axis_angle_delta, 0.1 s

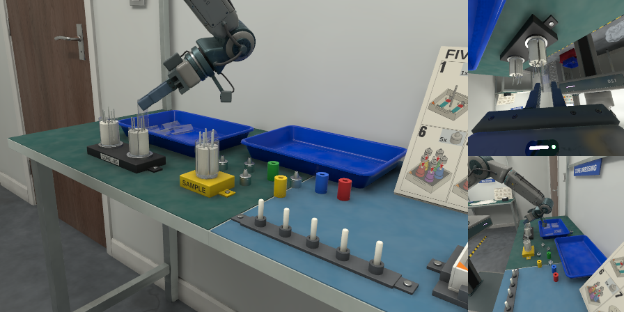R 523 115 141, -75 34 -57, -43 -90 3, 21. Base. Camera 210 -678 304, 53 79 -31, 83 -56 2

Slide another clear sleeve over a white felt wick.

position: 0.0 0.2 -0.4; rotation: 0.00 0.00 -1.00 3.5; gripper: 1.9
base: 0.0 0.0 0.0
